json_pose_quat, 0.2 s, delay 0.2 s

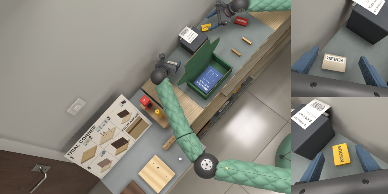R 981 -243 72, 59 49 -64, 64 -77 -1, 66. L 1045 67 74, 18 -68 -71, -97 -26 0, 86. Base. Camera 488 527 1751, 32 -12 -94, -81 -55 -21
{"right": {"position": [0.981, -0.243, 0.072], "rotation": [0.146, -0.853, -0.306, -0.397], "gripper": 0.066}, "left": {"position": [1.045, 0.067, 0.074], "rotation": [0.232, 0.732, -0.564, 0.304], "gripper": 0.086}, "base": [0.000, 0.000, 0.000]}

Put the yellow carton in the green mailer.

{"right": {"position": [0.986, -0.237, 0.053]}}
